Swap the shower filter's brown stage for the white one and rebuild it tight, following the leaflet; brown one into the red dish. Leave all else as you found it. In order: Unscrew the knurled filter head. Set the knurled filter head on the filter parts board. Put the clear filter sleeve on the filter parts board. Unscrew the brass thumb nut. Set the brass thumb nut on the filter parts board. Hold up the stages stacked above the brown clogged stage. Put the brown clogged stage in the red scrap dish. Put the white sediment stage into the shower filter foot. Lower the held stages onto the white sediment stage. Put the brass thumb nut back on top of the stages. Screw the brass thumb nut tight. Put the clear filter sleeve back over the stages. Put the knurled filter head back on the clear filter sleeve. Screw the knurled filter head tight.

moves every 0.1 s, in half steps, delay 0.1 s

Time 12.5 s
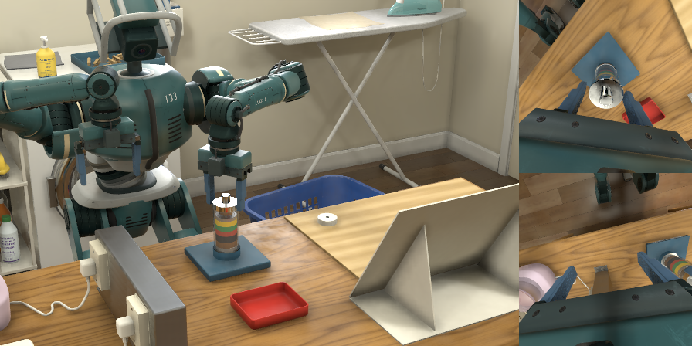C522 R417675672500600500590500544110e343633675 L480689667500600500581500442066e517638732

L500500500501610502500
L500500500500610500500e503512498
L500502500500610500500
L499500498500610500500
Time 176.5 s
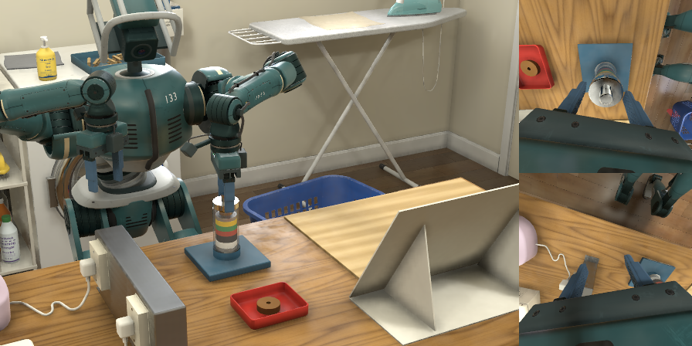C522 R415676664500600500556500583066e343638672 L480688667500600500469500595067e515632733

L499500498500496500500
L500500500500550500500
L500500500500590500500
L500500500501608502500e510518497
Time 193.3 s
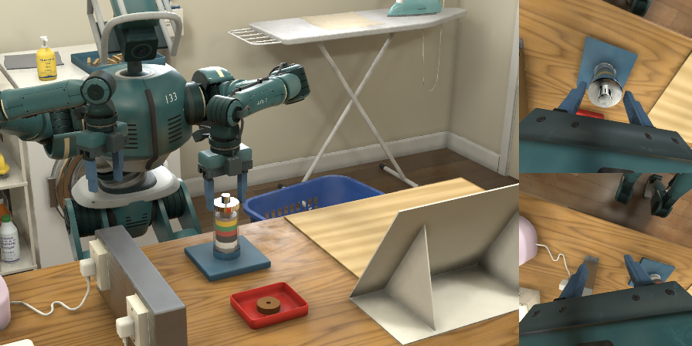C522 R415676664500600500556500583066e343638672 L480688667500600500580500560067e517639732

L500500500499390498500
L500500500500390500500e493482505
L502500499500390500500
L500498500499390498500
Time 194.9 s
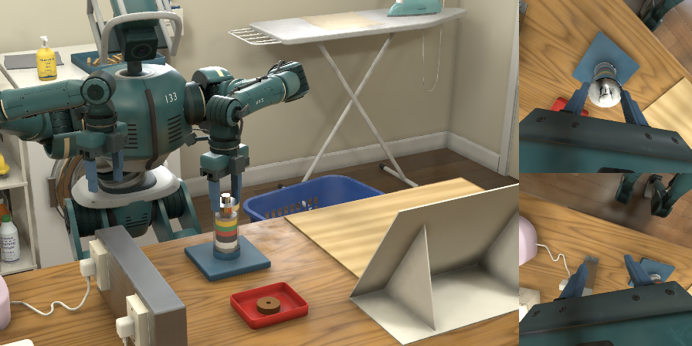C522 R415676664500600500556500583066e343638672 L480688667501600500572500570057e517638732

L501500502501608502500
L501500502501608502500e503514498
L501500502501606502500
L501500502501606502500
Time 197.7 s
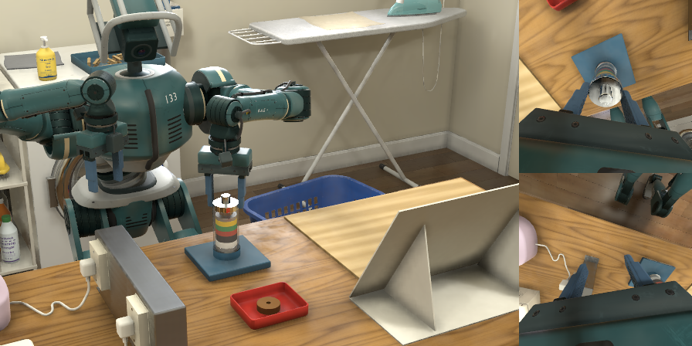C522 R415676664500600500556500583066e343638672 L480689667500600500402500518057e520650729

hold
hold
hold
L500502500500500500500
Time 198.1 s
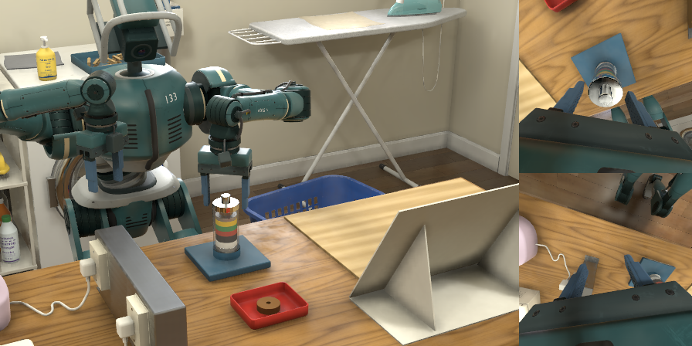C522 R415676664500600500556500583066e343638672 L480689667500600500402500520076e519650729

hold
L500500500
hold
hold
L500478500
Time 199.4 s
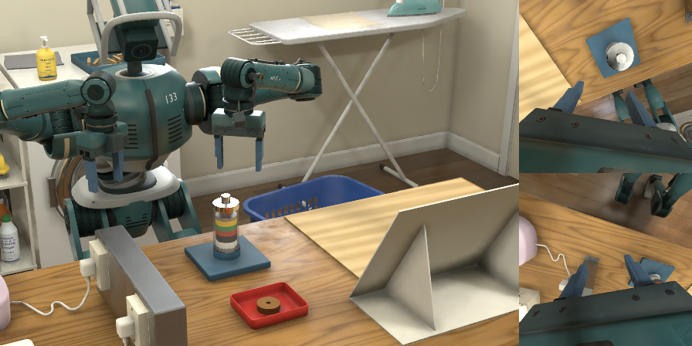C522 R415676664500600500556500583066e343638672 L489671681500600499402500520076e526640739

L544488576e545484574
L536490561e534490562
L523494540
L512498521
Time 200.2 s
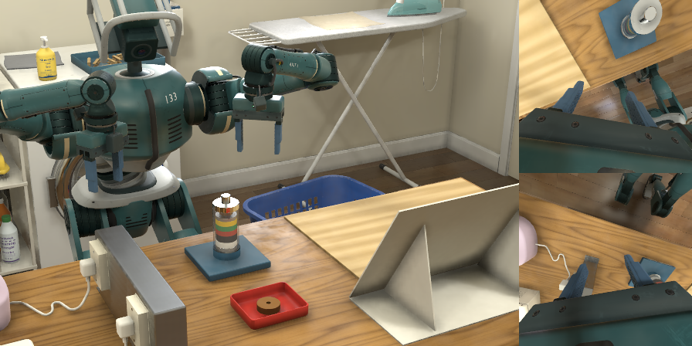C522 R415676664500600500556500583066e343638672 L498668698500600500402500520076e538638757

hold
hold
hold
hold
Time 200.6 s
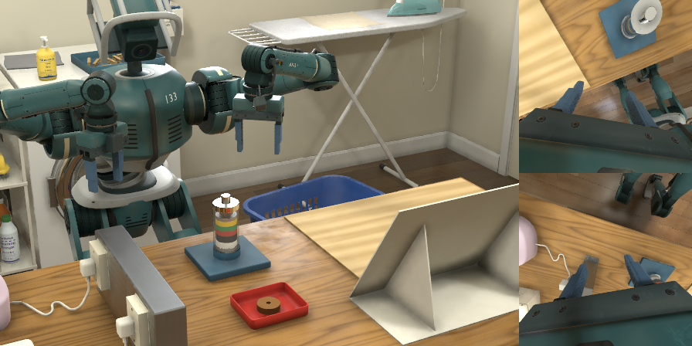C522 R415676664500600500556500583066e343638672 L498668698500600500402500520076e538638757

hold
hold
hold
hold
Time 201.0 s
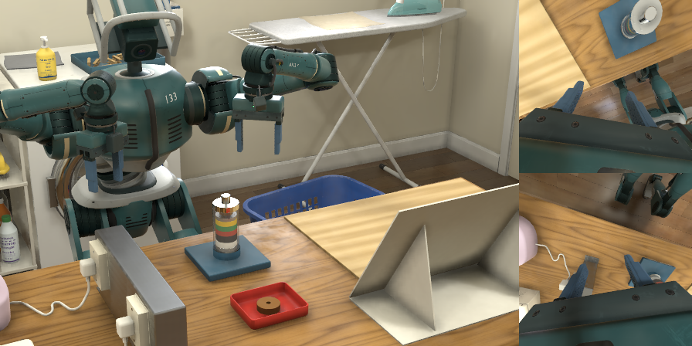C522 R415676664500600500556500583066e343638672 L498668698500600500402500520076e538638757

done
